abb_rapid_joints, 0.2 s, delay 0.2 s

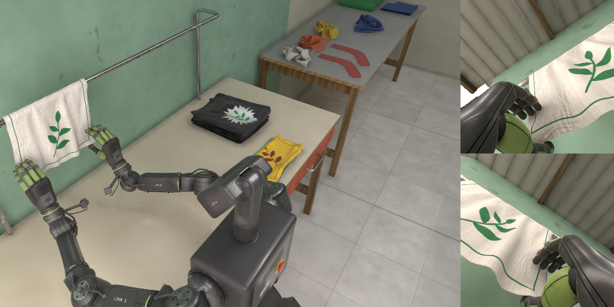R joints 66 11 -65 44 -106 -63 154, 745 -106 1113, 94 9 34, -34 -3 94, 50, tips 15 13 124, 21 79 125, 4 79 125, -12 79 121, -27 82 111. L joints 68 14 -63 45 -107 -61 157, 750 136 1132, 93 -10 34, 34 -4 -94, 50, tips 15 -14 124, 21 -79 126, 4 -79 125, -12 -79 122, -28 -81 109. Torso joints 340. Base. Camera -266 574 1968, 40 -66 -63, -84 -54 3
T_ROB_R: MoveAbsJ [66.4,10.8,-64.9,43.9,-106.4,-63.3,153.9], vmax, fine, tool0;
T_ROB_R: g_MoveTo 50.3;
T_ROB_R: Set_thumb [15.0,13.3,124.4];
T_ROB_R: Set_index [21.0,78.7,125.4];
T_ROB_R: Set_middle [4.1,78.5,125.2];
T_ROB_R: Set_ring [-12.2,79.2,121.4];
T_ROB_R: Set_little [-26.6,82.2,111.0];
T_ROB_L: MoveAbsJ [67.5,14.1,-63.1,45.2,-107.5,-60.9,156.7], vmax, fine, tool0;
T_ROB_L: g_MoveTo 49.8;
T_ROB_L: Set_thumb [15.2,-13.9,124.3];
T_ROB_L: Set_index [21.1,-78.9,125.5];
T_ROB_L: Set_middle [4.0,-78.6,125.3];
T_ROB_L: Set_ring [-12.3,-79.2,121.7];
T_ROB_L: Set_little [-27.5,-81.2,109.2];
Set_torso [339.8];
Set_base [0.0,0.0,0.0];

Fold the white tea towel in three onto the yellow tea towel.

T_ROB_R: MoveAbsJ [66.2,10.7,-65.1,43.7,-106.6,-63.6,154.0], vmax, fine, tool0;
T_ROB_R: g_MoveTo 37.3;
T_ROB_R: Set_thumb [15.0,19.5,124.4];
T_ROB_R: Set_index [21.0,70.8,125.4];
T_ROB_R: Set_middle [4.2,70.5,125.1];
T_ROB_R: Set_ring [-12.2,71.3,121.5];
T_ROB_R: Set_little [-27.6,90.2,109.0];
T_ROB_L: MoveAbsJ [67.2,14.1,-63.2,45.1,-107.6,-61.3,156.8], vmax, fine, tool0;
T_ROB_L: g_MoveTo 37.0;
T_ROB_L: Set_thumb [15.3,-20.1,124.3];
T_ROB_L: Set_index [21.1,-71.1,125.5];
T_ROB_L: Set_middle [4.0,-70.6,125.3];
T_ROB_L: Set_ring [-12.3,-71.3,121.7];
T_ROB_L: Set_little [-27.6,-73.3,109.2];
Set_base [0.0,0.1,0.0];
